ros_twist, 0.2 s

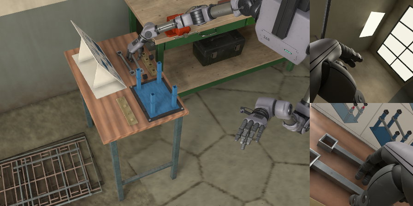R 363 -742 23, 0 0 -100, 96 -28 0, 27, tips 15 26 125, 22 69 125, 5 68 126, -11 40 66, -27 38 59. L 627 257 480, 83 35 -43, -44 -4 -90, 96, tips 15 12 123, 26 -105 124, 5 -106 125, -16 -106 122, -40 -102 103. Base. Camera 1343 611 1569, -42 -49 -76, -77 64 1

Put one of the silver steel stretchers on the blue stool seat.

right_twist: {linear: {x: 0.001, y: 0.003, z: -0.032}, angular: {x: 0.00, y: 0.00, z: 0.00}}
right_gripper: {position: 0.017}
right_thumb: {thumb_x: 0.000, thumb_y: 0.016, thumb_z: 0.000}
right_index: {index_x: -0.004, index_y: -0.016, index_z: 0.001}
right_middle: {middle_x: 0.000, middle_y: -0.019, middle_z: 0.001}
right_ring: {ring_x: 0.000, ring_y: 0.000, ring_z: 0.000}
right_little: {little_x: 0.000, little_y: 0.000, little_z: 0.000}
left_twist: {linear: {x: 0.000, y: 0.000, z: 0.000}, angular: {x: 0.00, y: 0.00, z: 0.00}}
left_gripper: {position: 0.096}
left_thumb: {thumb_x: 0.000, thumb_y: 0.000, thumb_z: 0.000}
left_index: {index_x: 0.000, index_y: 0.000, index_z: 0.000}
left_middle: {middle_x: 0.000, middle_y: 0.000, middle_z: 0.000}
left_ring: {ring_x: 0.000, ring_y: 0.000, ring_z: 0.000}
left_little: {little_x: 0.000, little_y: 0.000, little_z: 0.000}
cmd_vel: {linear: {x: 0.000, y: 0.000}, angular: {z: 0.00}}
